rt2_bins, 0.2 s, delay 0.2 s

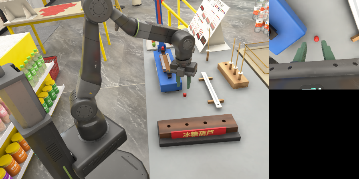R 452 -276 64, 0 0 -100, 26 -97 0, 37. Base. Camera -206 -726 664, 50 63 -60, 70 -70 -15

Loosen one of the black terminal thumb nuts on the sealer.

0 130 137 138 128 128 45 170 128 128 128
